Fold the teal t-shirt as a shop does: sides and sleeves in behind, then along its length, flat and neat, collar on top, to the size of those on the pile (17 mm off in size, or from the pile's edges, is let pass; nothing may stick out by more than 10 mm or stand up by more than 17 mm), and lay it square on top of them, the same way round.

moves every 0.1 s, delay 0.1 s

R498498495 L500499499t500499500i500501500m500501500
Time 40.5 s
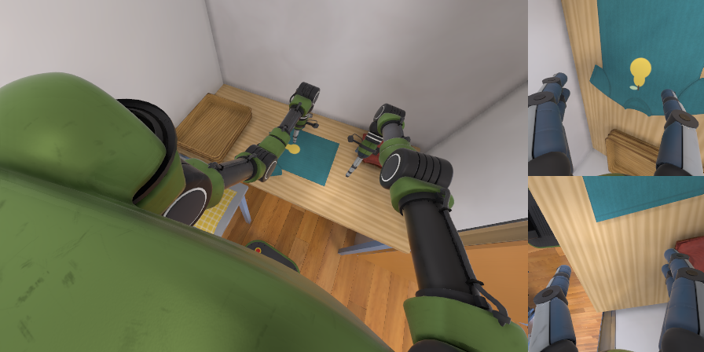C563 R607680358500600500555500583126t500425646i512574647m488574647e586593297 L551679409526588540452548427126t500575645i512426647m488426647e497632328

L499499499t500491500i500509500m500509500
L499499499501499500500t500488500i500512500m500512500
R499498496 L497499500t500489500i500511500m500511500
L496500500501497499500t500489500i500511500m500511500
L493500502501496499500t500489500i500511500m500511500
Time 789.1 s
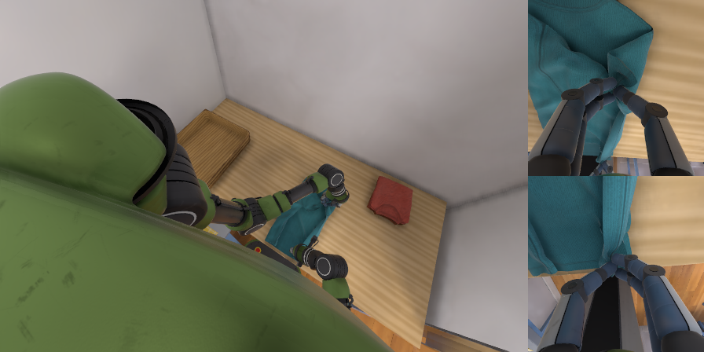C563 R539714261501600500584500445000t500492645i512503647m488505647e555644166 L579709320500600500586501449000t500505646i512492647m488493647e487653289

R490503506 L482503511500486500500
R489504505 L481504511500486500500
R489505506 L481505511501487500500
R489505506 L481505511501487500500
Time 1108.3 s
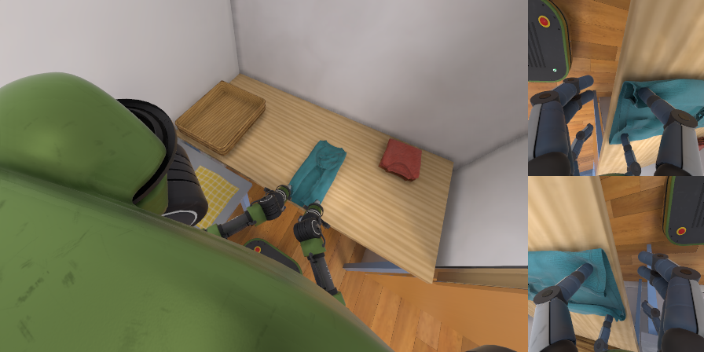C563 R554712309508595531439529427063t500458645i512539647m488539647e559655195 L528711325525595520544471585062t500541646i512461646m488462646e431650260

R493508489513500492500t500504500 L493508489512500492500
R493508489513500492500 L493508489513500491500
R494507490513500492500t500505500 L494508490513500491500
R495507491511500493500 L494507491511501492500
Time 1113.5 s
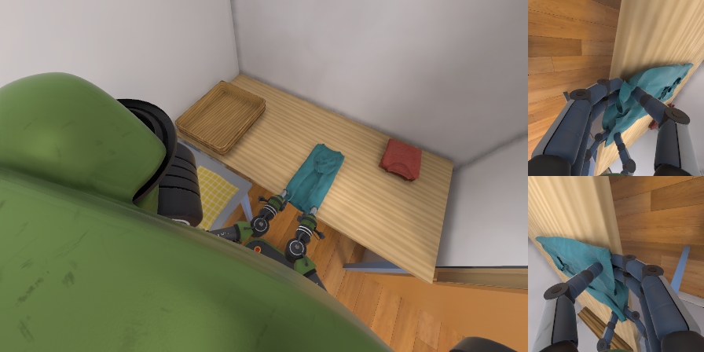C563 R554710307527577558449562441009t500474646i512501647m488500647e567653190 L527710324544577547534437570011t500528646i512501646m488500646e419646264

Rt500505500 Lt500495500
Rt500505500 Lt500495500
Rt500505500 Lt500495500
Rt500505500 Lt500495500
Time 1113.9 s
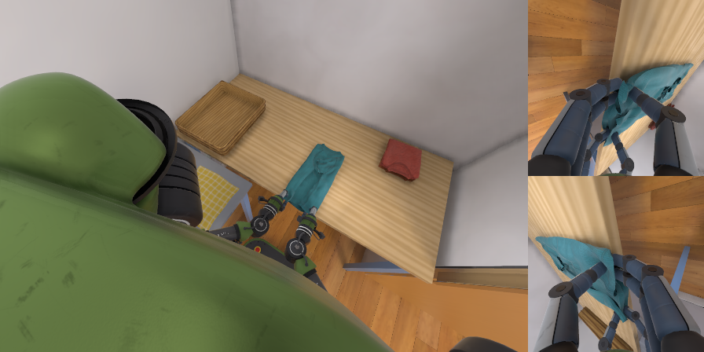C563 R554710307527577558449562441004t500479646i512501647m488500647e567653190 L527710324544577547534437570007t500524646i512500646m488500646e419646264

Rt500505500 Lt500495500
Rt500506500 Lt500494500
Rt500506500i500499500 Lt500494500
Rt500506500 Lt500493500
Rt500507499 Lt500497499
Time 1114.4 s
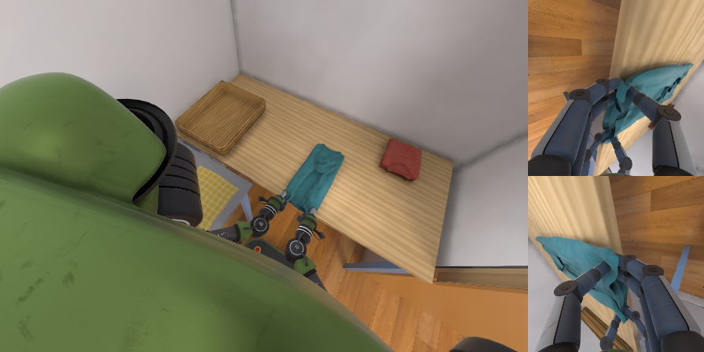C563 R554710307527577558449562441000t500485647i512502647m488501647e567653190 L527710324544577547534437570003t500519647i512499647m488499647e419646264

R500501500t500507497i500495498m500495498 Lt500488495i500509496m500509496
Rt500516493i500488494m500488494 Lt500479490i500515492m500515492
Rt500523488i500481490m500482490 Lt500475487i500519489m500519489
Rt500524487i500480489m500481489
R501500500 Lt500478489
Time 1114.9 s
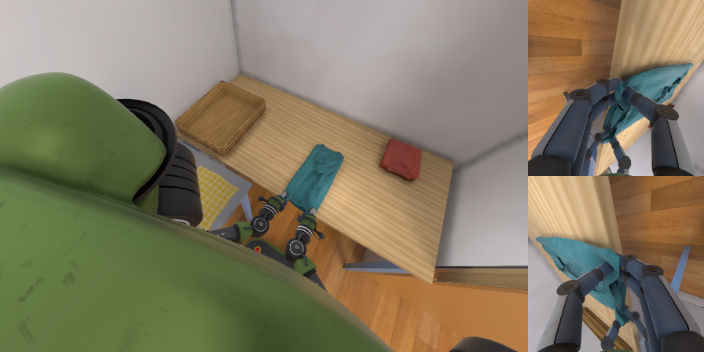C563 R554710307527577558449563441000t500489645i512501647m488500647e567653190 L527710324544577547534437570000t500514644i512501646m488500646e419646264

Ri500481489
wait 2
R500498500 L500498500
R500492500e500492500 L500492500e500492501
R500483500e500483500 L500483500e500483501
R500474500e500475499 L500474500e500476501
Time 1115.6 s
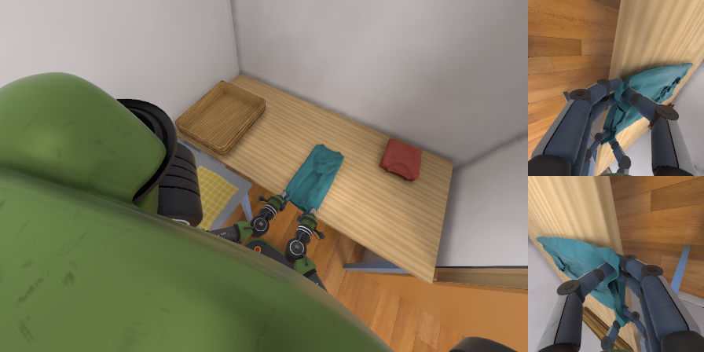C563 R554710307527577558449562441000t500490644i512501647m488500647e567653190 L527710324544577547534437570000t500514644i512501646m488500646e419646264

R500469500e500473499 L500469499e499473501
R500469500e500473499 L500469499e499473501
R500471500e500473499 L500471499e499473501
R500473500e500474499 L500473500e500474501
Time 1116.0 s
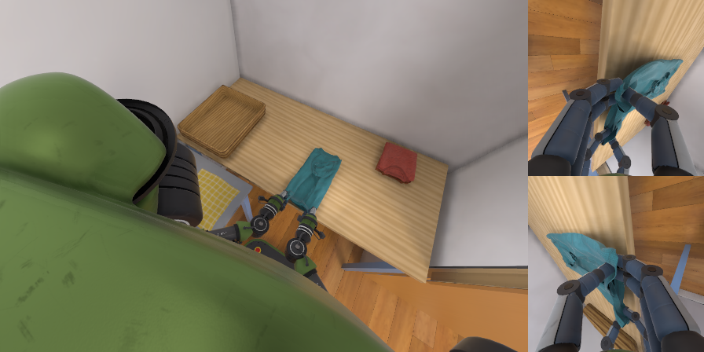C563 R554709307527577558449562441000t500490644i512500647m488500647e567653190 L527709324544577547534437570000t500514644i512501646m488500646e419646264

R500474499e500474500 L500474500e500475501
R500475499e500474500 L500475500e500475501
R500476499e500474500 L500476500e501475501
R500481500e499475501 L500480499e502475502
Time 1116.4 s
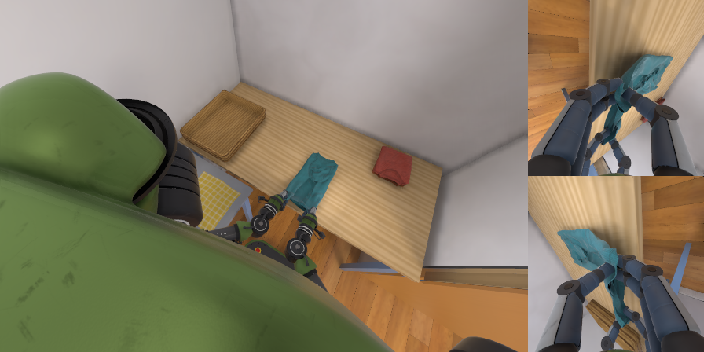C563 R554708307527577558449562441000t500490644i512500647m488500647e567653190 L527708324544577547534437570000t500514644i512501646m488500646e419646263

R500488500e499482501 L500488499e502483502
hold
hold
hold
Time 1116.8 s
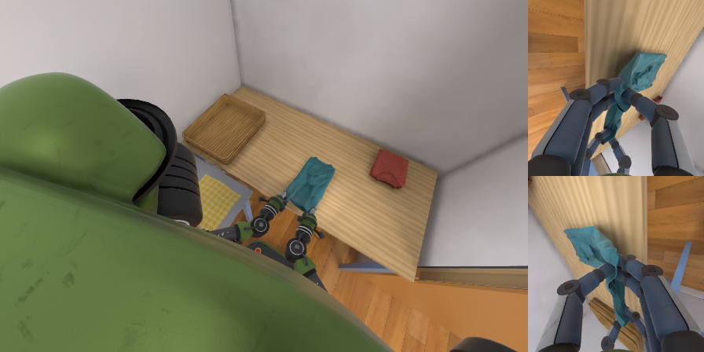C563 R554711307527577558449562441000t500490644i512500647m488500647e566653190 L527710324544577547534438570000t500514644i512501646m488500646e420646264

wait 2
R499498499 L499498499
R498496497500500501500 L498496498
R496490494499500501500 L496491495499499501500
R495485491498500502500 L495485492498499501500
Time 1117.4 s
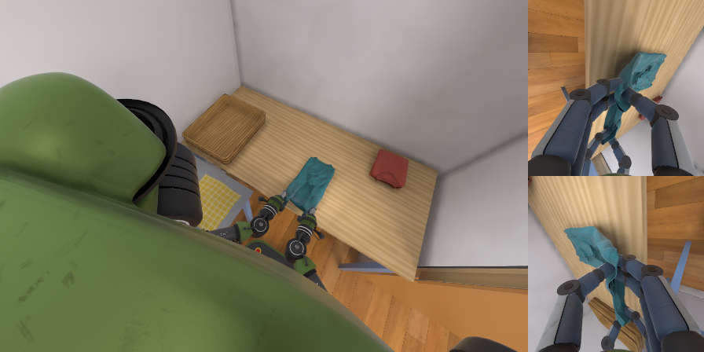C563 R554710307526577558448562441000t500490644i512500647m488500647e567653190 L526710324544577547534438570000t500514644i512501646m488500646e419646264

R493481489498501502500 L493481489497499501500
R492479487498501503500 L492479488496500501500
R492478487498501503500 L492478487496500502500
R492478486497500503500 L492478488
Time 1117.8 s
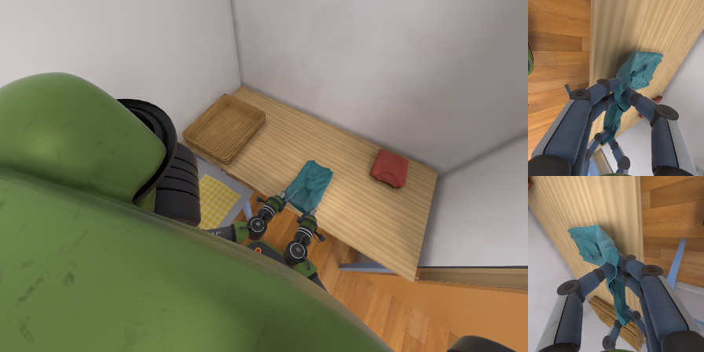C563 R551702302524579556446559440000t500490644i512501647m488500647e570652187 L524702320542579544535441573000t500514644i512501646m488500646e413643266

R492478486497500503500 L492478488497499501500
R492478487497500503500 L492479488497499501500
R492478487498501503500 L492478488496499501500
R492479487498501503500 L492479488496500502500
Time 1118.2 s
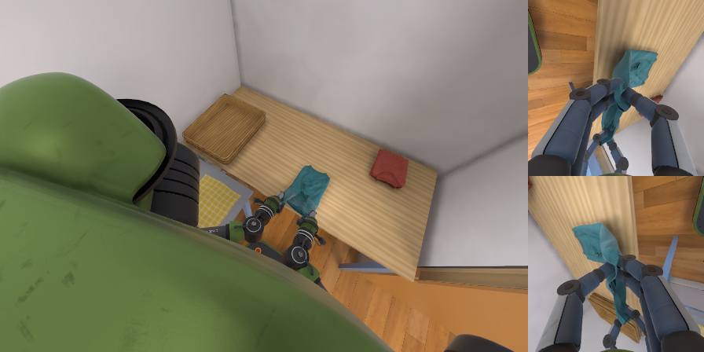C563 R548696298521582554444555438000t500490644i512500647m488500647e573651186 L521696316541581541535444575000t500514644i512501646m488500646e410641269

R492479487498501503500 L492479488496500502500
R492481489497500502500 L493481489
R494486491 L495486491498499501500
R497491495499500501500 L497491495
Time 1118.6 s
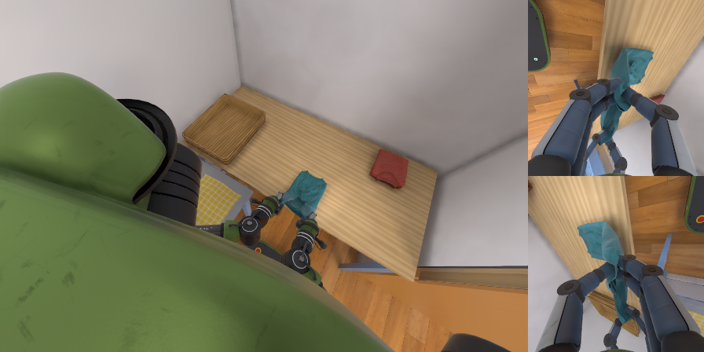C563 R545688294519584551442552437000t500490644i512500647m488500647e577650186 L518688312539584538536448578000t500514644i512501646m488500646e405638274

R499496497
R500498499
hold
hold
hold
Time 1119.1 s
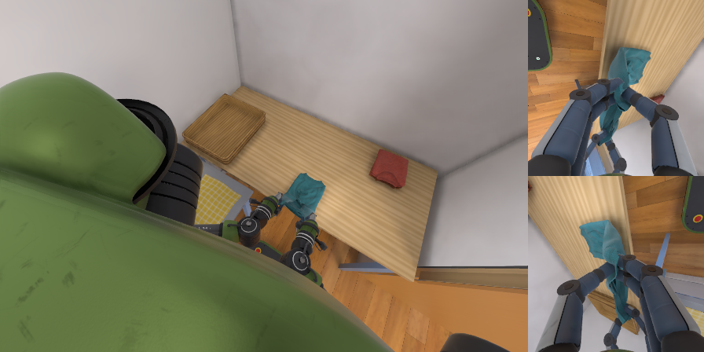C563 R545687293519584551441551437000t500490644i512500647m488500647e577650186 L518687311539584538535449578000t500514644i512501646m488500646e405638275

R499500498499500500500 L499500497499500500500
R497500495 L497500495
R494500491498500501500 L494500491498500501500
R492500487 L492500488498501501500
R490500485498500502500 L490500485497501501500
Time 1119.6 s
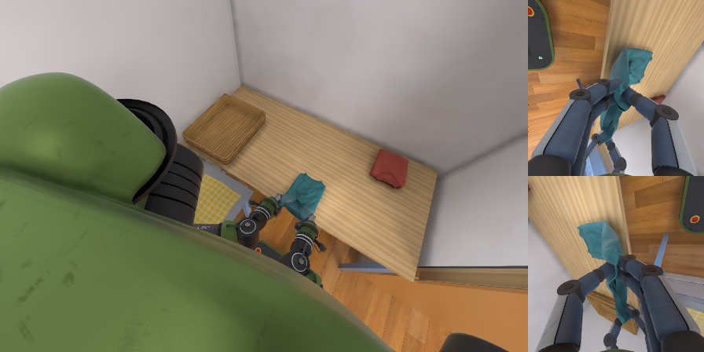C563 R544687291518585550441550436000t500490644i512500647m488500647e578649186 L517687309538585536536450579000t500514644i512501646m488500646e404637277

R490500485497500502500 L489500485497500502500
R489500485497500502500 L489500485497500502500
R490500485497500501500 L490500485497500502500
R492500488498500501500 L492500487
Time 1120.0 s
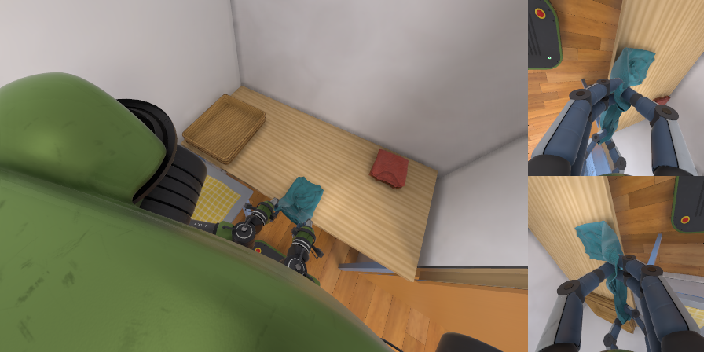C563 R540688286517587547440547435000t500490644i512500647m488500647e582649188 L513688304537587533537453580000t500514644i512501646m488500646e402635287

R494500492498500501500 L494500491
R497501496 L498501496499500501500
R500502500499501501500 L501502500
R504504505498501501500 L504504505498500502500
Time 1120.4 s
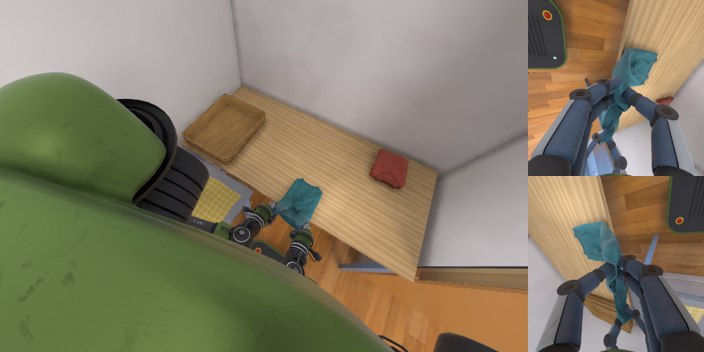C563 R538688283516588545440545434000t500490644i512500647m488500647e583649189 L511688301536588531538455581000t500514644i512501646m488500646e403633294

R507506510497501502500 L506506509497499502500
R510508514496501503500 L509508513496499502500
R511509516496501504500 L511509516495499502500
R512509517496501504500 L512509518495499503500
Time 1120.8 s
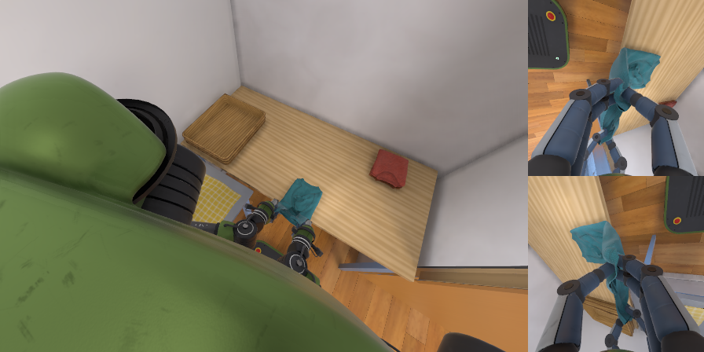C563 R540690287514590542438541433000t500490644i512500647m488500647e580650188 L513690305534590528538459583000t500514644i512501646m488500646e403635283

R512509518496500504500 L512509519495499503500
R512507519495500504500 L513507519494500503500t500479490
R513506520494500504500 L513505520493500503500
R513504520493501505500 L513503521492499503500
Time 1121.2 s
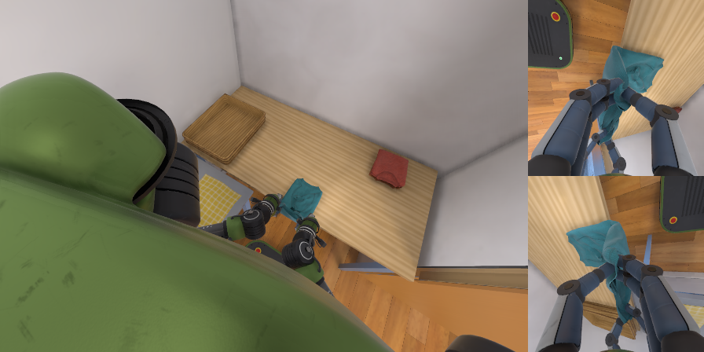C563 R545694294509593535435532431000t500490644i512500647m488500647e570652187 L518694312529593521539468586000t500514644i512501646m488500646e412641262

R513503520493501506500 L513502521492499504500
R514502520494501506500 L513502521492500504500
R514502520494500505500 L513502520493500504500
R513501519494500505500 L512502519493500504500
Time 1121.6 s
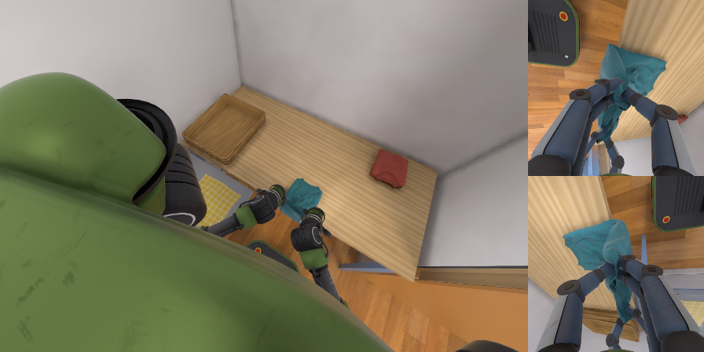C563 R549695300503596528433523430000t500490644i512500647m488500647e563653190 L522695318525596513540477589000t500514644i512501646m488500646e422646257

R511501517495500504500 L511501517494500503500
R508501512496501503500 L507501512495500502500
R504501507 L504501507
L502500502499499501500
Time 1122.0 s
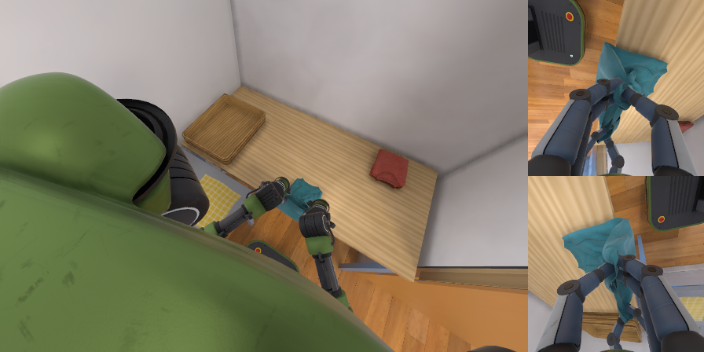C563 R552696305499597522432515429000t500490644i512500647m488500647e558655196 L525695323522597506540485590000t500514644i512501646m488500646e433651257

R500499500500500500500
L500499499
hold
hold
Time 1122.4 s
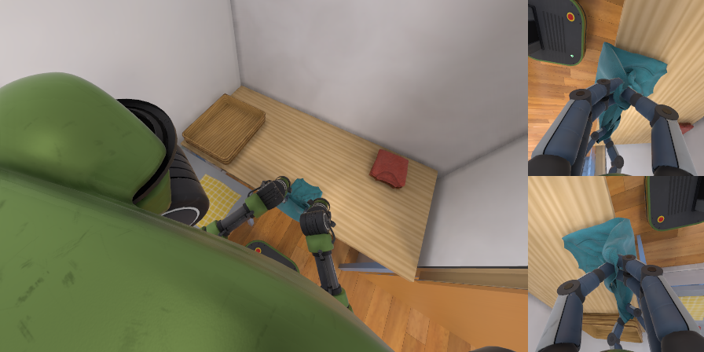C563 R553695306498598522432515429000t500490644i512500647m488500647e558655197 L526696324521598506540486591000t500514644i512501646m488500646e435651258

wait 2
R501500500 L500500500
R502500502499500501500 L501500502499500501500
R504501506497500502500 L504501506497500502500
R507502510495500504500 L507502511495500503500
R511503516493500505500 L511503517493500505500
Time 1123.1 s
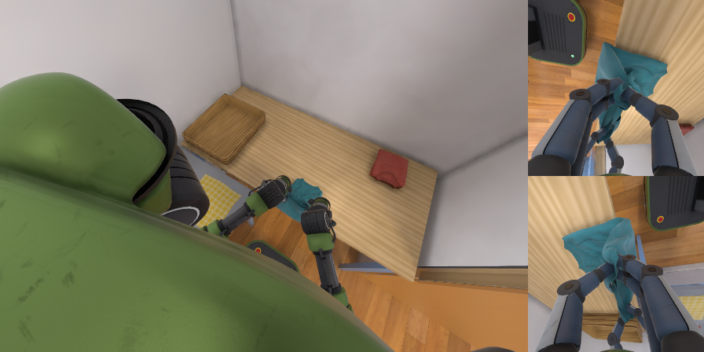C563 R554696308497598520431512428000t500490644i512500647m488500647e557656201 L527696325520598504540488591000t500514644i512501646m488500646e439653260

R514504521491500506500 L514504522491500506500
R516506525490500507500 L516506524490500507500
R517509525489500508500 L516508525489500508500
R516511525488501508500 L516511525489499508500
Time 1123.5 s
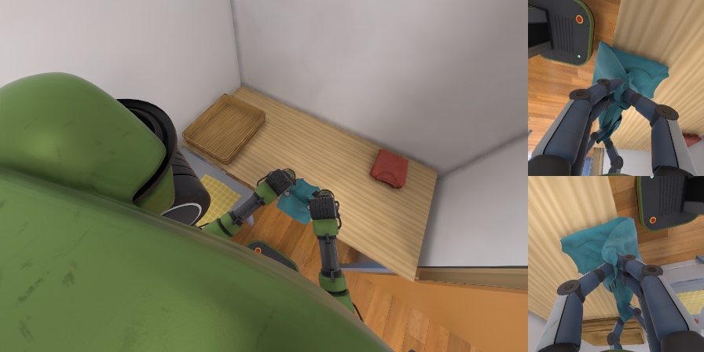C563 R557697313491599511431501428000t500490644i512500647m488500647e555657210 L531697331514599495540499592000t500514644i512501646m488500646e449656265

R516513523488501508500 L516513524488499508500
R515515522488501507500 L515515523488499508500
R514517521489502507500 L514517521489499508500
R514519520489502507500 L513518520490499508500
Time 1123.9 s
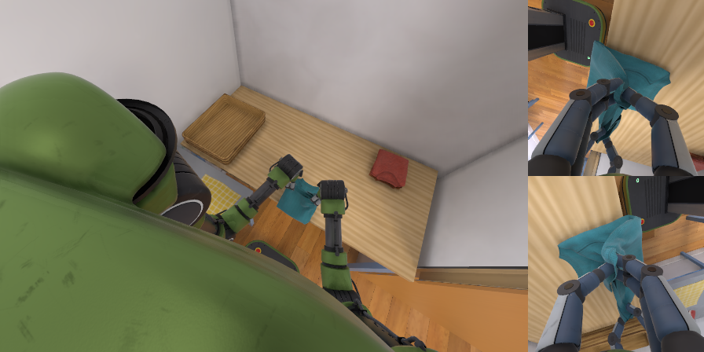C563 R563702321481598496431484429000t500490644i512500647m488500647e555656225 L536702339504598481539516591000t500514644i512501646m488500646e463657277

R513520519490502506500 L513520519491498507500
R513521518490501506500 L512521518491498506500
R511522517491501505500 L512523517491498506500
R511524516492501505500 L511524516492499506500
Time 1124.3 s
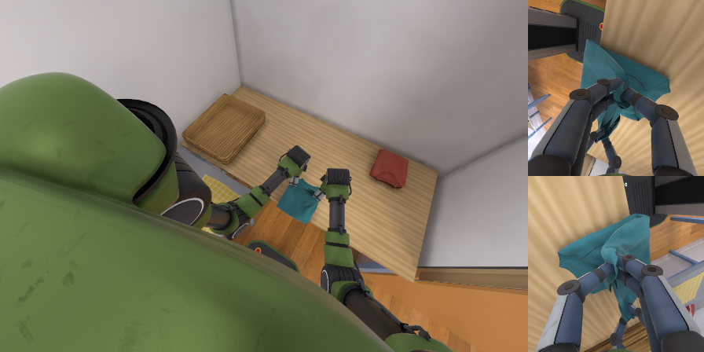C563 R567709328472595484432469434000t500490644i512500647m488500646e558654240 L540709346496595469535531589000t500514644i512501646m488500646e474655287

R510525515492502505500 L510525515492499506500
R509525514492502504500 L509525514493498506500
R508524512493502504500 L508524512494498505500
R507521509495501503500 L506521509495498504500
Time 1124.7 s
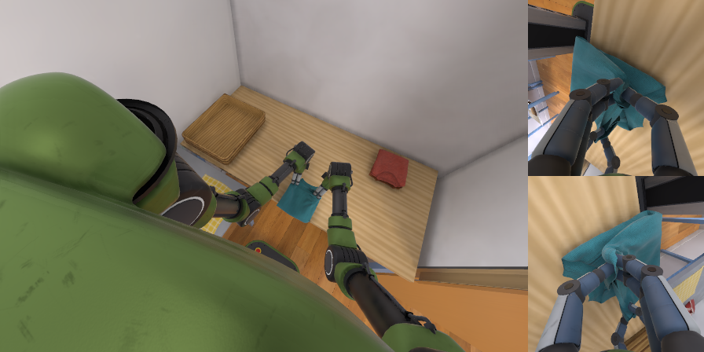C563 R571718333466590474433458439000t500490644i512500647m488500646e561649253 L544718351489591459531542585000t500514644i512501646m488500646e484652298

R505517506496501502500 L505517507497499503500
R503511503497501501500 L503510504498499502500
R501506501 L501505502
L500502500
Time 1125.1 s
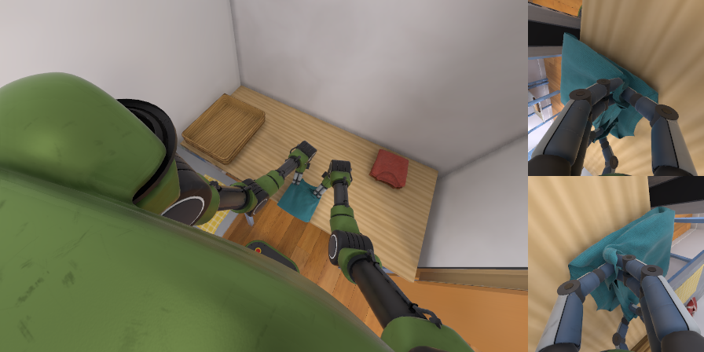C563 R573725336463588469434452443000t500490644i512500647m488500646e564644261 L546725354486588454527548583000t500514644i512501646m488500646e490648304

hold
hold
hold
L500499499
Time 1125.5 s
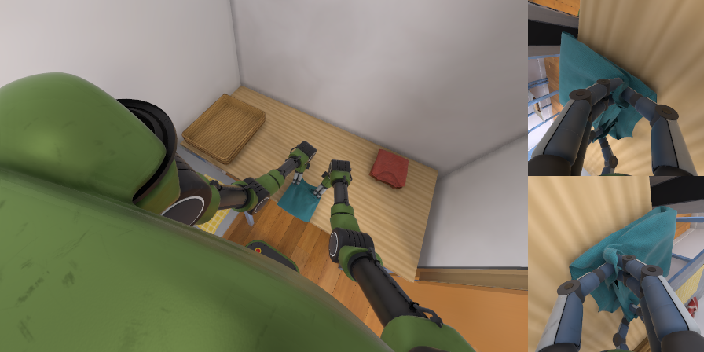C563 R573726336463587469433451443000t500490644i512500647m488500646e564643262 L546726354486588454527548583000t500514644i512501646m488500646e491647305

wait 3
R500499499499500501500 L500500499499500501500
R501501499498500502500 L501502499498500502500
R502503501496500503500 L502504500496500503500
R503505501495500503500 L503505501495500504500
R504506502494500504500 L503506502494500504500
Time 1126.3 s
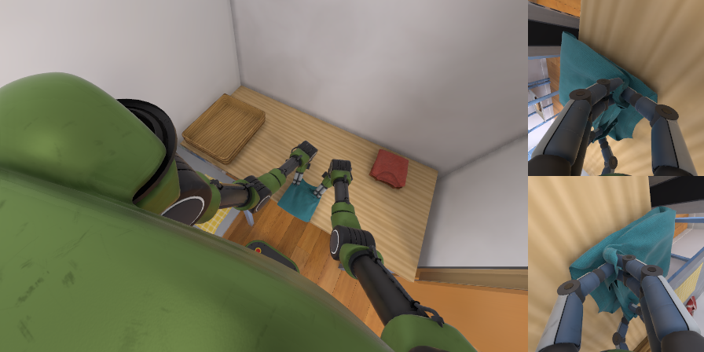C563 R573726337461586467434449444000t500490644i512500647m488500646e565641265 L546726355484586452526551582000t500514644i512501646m488500646e493646307

R504506501494500504500 L503506502494500504500
R503504500495500503500 L502504501495500503500
R502503499496500502500 L501503500496500503500
hold
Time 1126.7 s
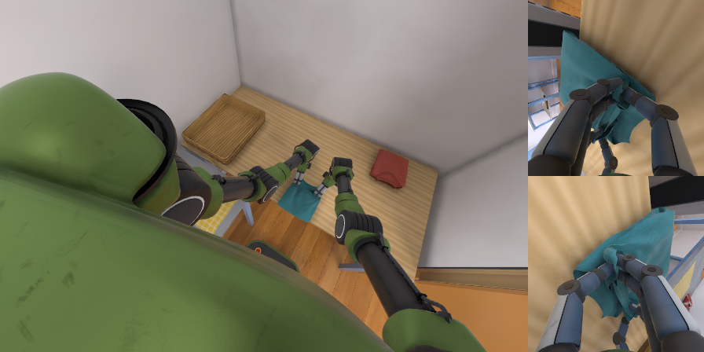C563 R574728337457581461437442448000t500490644i512500647m488500646e568634274 L547729355480581446524558578000t500514644i512501646m488500646e498641313

hold
L500499498
hold
hold
